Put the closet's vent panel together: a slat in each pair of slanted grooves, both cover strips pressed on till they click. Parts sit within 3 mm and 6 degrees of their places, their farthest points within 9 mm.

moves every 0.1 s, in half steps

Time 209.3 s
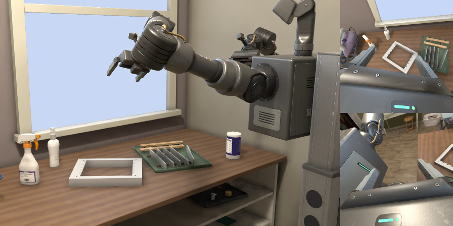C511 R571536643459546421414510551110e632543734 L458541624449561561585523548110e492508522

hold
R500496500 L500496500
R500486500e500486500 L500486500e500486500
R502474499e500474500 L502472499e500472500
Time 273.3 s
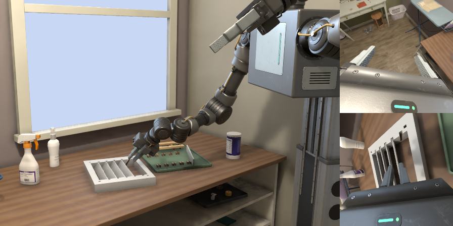C511 R462636667438573530579555528016e558586690 L527503454424561477489523597110e634470445

R570466548505508484500
R584480558506508481500
R587486563506510478500
R590488563506510478500
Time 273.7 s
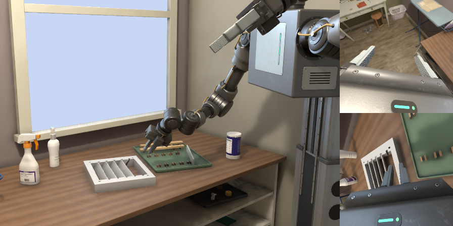C511 R480631679451579537587542525016e561580704 L527503454424561477489523597110e634470445

R590488563506510478500
R589490562505510476500
R589490562505512476500e519466553
R592494562505512476500e522466551
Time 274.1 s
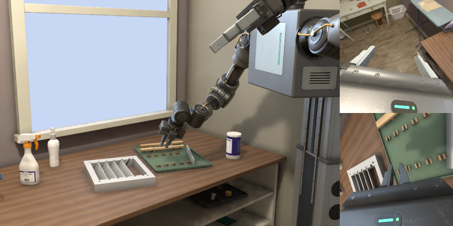C511 R499629691467584542594527520016e566572718 L527503454424561477489523597110e634470445

R590494563505510476500e531468547
R590496563505510476500e539472543
R591496560505510476500e541474540
R586504561504512478500e544480530
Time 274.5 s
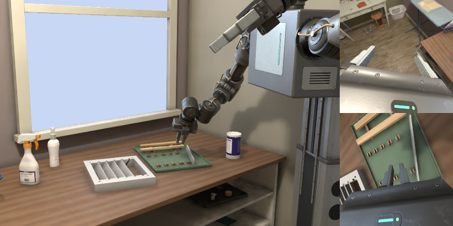C511 R518628704484587547598510514016e573566728 L527503454424561477489523597110e634470445

R580514563502510479500e548490519
R559530558503506483500
R534548550503504490500
R510552537e559554448
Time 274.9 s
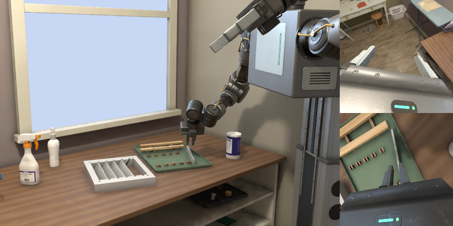C511 R529635716495588548600501509016e584568728 L527503454424561477489523597110e634470445

R503546528
R501532519502500499500
R498516511
R498508504
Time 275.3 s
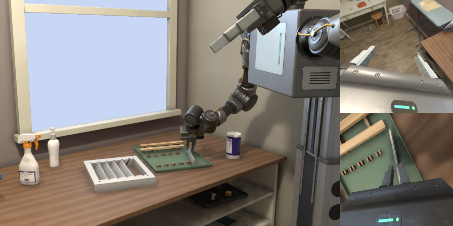C511 R529641719496588548600500509016e592576718 L527503454424561477489523597110e634470445

hold
hold
hold
hold
R501502502
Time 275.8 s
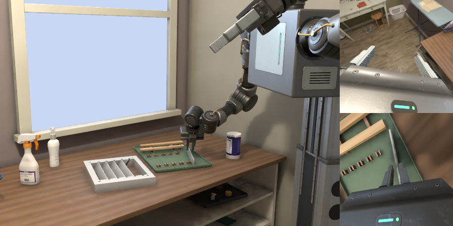C511 R529641719495587548600500509016e593577718 L527503454424561477489523597110e634470445

R501504504
R501508504
R501508504
R501508504
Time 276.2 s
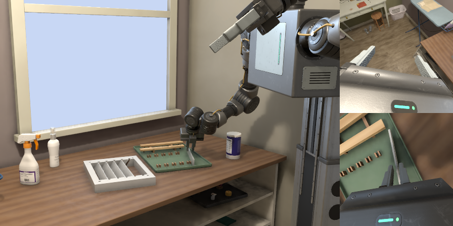C511 R529643720496588548600500509016e594578715 L527503454424561477489523597110e634470445

R499510506
R499510506
R499508506
R499506506
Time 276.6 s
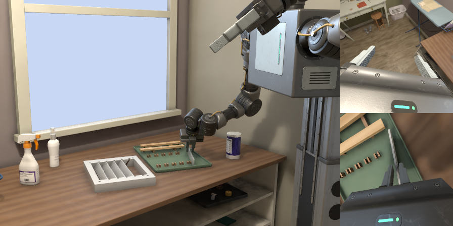C511 R529644721496587548600500509016e596581711 L527503454424561477489523597110e634470445

R500506503
R501504502
R500502500
hold
hold
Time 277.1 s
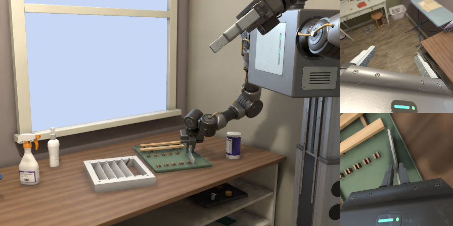C511 R529645721496587548600500509016e597582709 L527503454424561477489523597110e634470445

R500500500498500501484
hold
R500500500
hold
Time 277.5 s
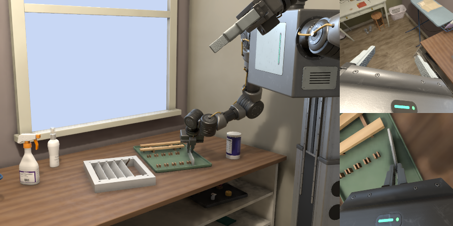C511 R529645721495588548600501509006e598583708 L527503454424561477489523597110e634470445

hold
hold
R500496500
R500492500
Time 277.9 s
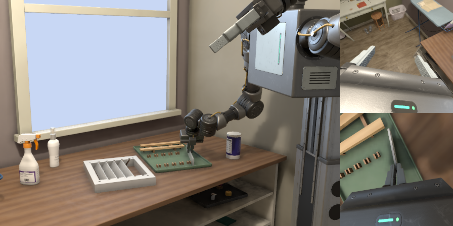C511 R529645721495588548600501509005e598583709 L527503454424561477489523597110e634470445

R500476500
R500456500
R495438496
R487428489500498503500
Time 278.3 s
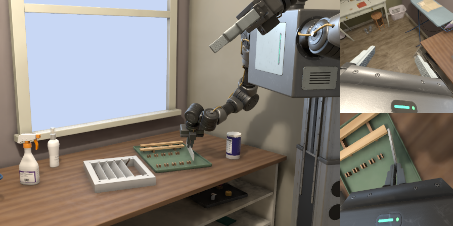C511 R528637721495588548600501509005e593574721 L527503454424561477489523597110e634470445

R468438473497496510500e453450554
R444460449495492516500
R426480432495490521500
R418488428495488524500
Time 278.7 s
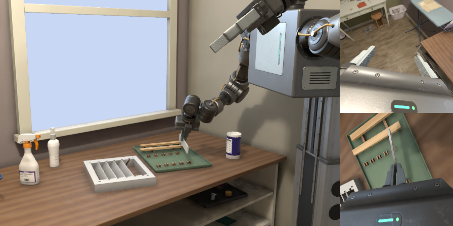C511 R518627712483587546598511514005e582568727 L527503454424561477489523597110e634470445

R417492427493488525500
R419496425490488524500
R419498425490488524500
R420500427490488524500
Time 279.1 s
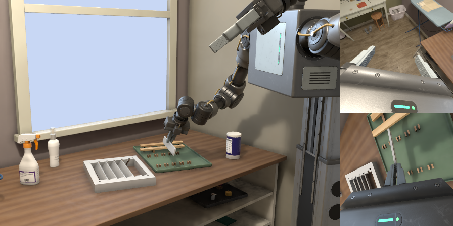C511 R500626696465585539593529521005e575574719 L527503454424561477489523597110e634470445

R419500425490488524500
R419502425490488524500e506564399
R420504427490488524500e517564384
R423506427490488524500e517552387
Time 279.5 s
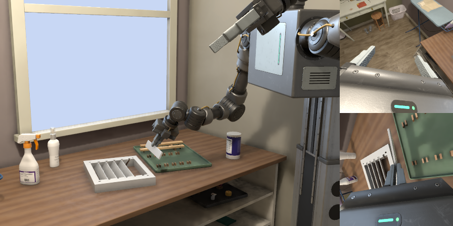C511 R483627681448580529585546526005e575587699 L527503454424561477489523597110e634470445

R430516434491488521500e512538405
R446530450493490517500e510526426
R468538469495494511500
R488536487
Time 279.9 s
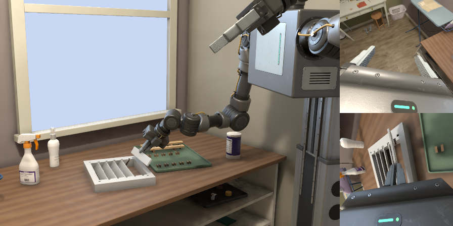C511 R471632670437575521577557529005e577593683 L527503454424561477489523597110e634470445

R498526497
R501514502
hold
hold
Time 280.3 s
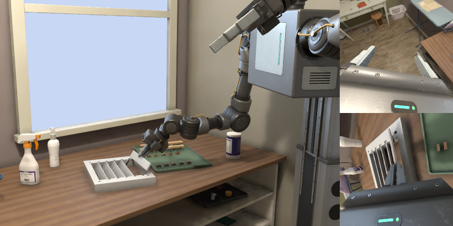C511 R471635669436574521577557529005e577593682 L527503454424561477489523597110e634470445

hold
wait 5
R500502500
R498506501
R497508500
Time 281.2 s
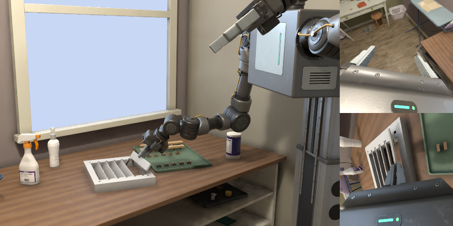C511 R471636669437574521577557529005e577593682 L527503454424561477489523597110e634470445

R496508498498500501500
R496508498
R496510498
R494508499
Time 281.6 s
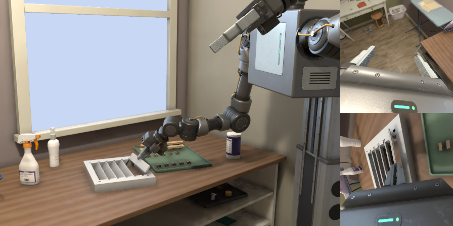C511 R470638669436574521576558529005e577593681 L527503454424561477489523597110e634470445

R493508500
R493508500
R494510499502500499500
R494508499
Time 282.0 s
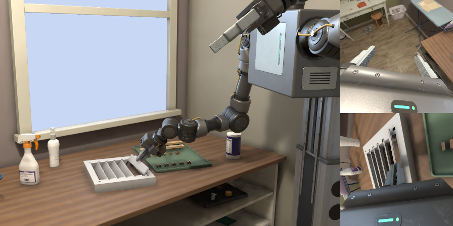C511 R468640669436574521577557529005e576593680 L527503454424561477489523597110e634470445

R493508497500500497500
R493508497500500497500
R494510499503502498500
R494508499503502498500
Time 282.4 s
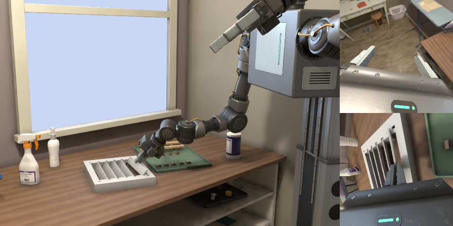C511 R467642668438575523578556529005e574593679 L527503454424561477489523597110e634470445

R494508499503502498500
R493508497503502498500
R493510497504502499500
R493510497504502499500
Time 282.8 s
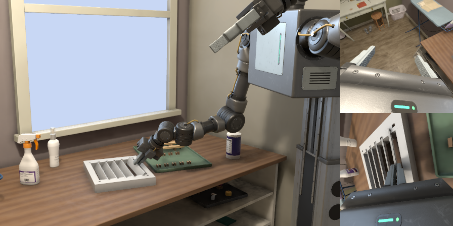C511 R466644667439575526579554530005e571593677 L527503454424561477489523597110e634470445

R496508498
R496508498503502500500
R495510496
R496508498
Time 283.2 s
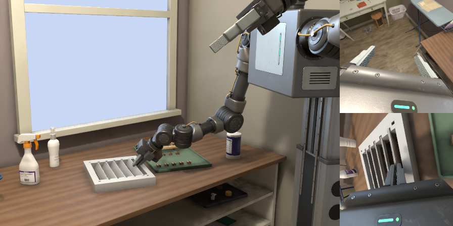C511 R465646667439574527579554530005e569593676 L527503454424561477489523597110e634470445

R496506498503502500500
R497504500
hold
hold
R500500500500500500510
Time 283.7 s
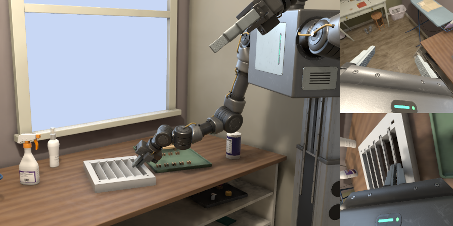C511 R464646667439574529579554530005e568592675 L527503454424561477489523597110e634470445

R500500500500500500506
hold
hold
R501498502
R505492504
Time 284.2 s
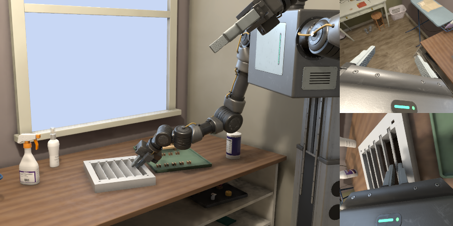C511 R464646667439574529579554530011e568592675 L527503454424561477489523597110e634470445

R512480506
R520464508
R523452515500494497525
R522446526504486495500e526494543
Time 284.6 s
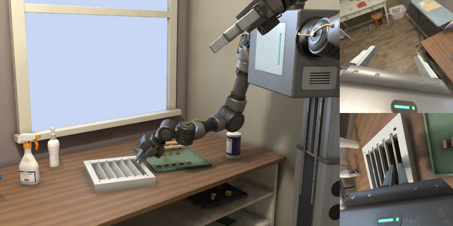C511 R468639668439574528579553531011e571592680 L527503454424561477489523597110e634470445

R518456542504478492500
R520474552506470491500
R522488558506466491500
R525490561507464490500
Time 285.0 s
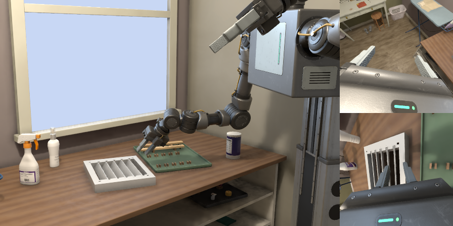C511 R472632679439577518574547549036e581591688 L527503454424561477489523597110e634470445

R526492560507464490500
R527494557509466491500e522504496
R527496557509466491500
R525496558509464491500
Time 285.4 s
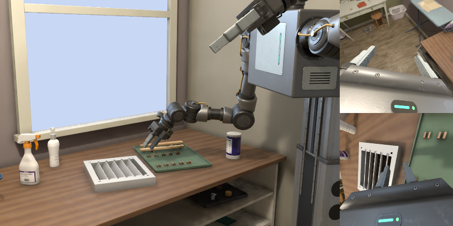C511 R478631692441580508562538569036e586592689 L527503454424561477489523597110e634470445

R526496560509464491500
R526496560511464492500
R526496560511464492500
R526498560510464493500
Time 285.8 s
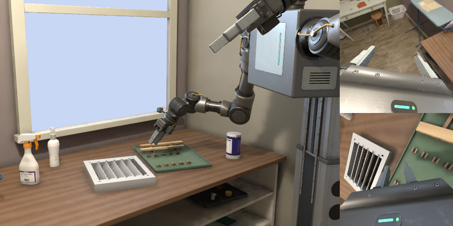C511 R483630705444583500543529585036e585587701 L527503454424561477489523597110e634470445

R526498560511464495500e502464565
R526498560512464496500e506464560
R526498560512464496500e507464557
R527498562513466498500
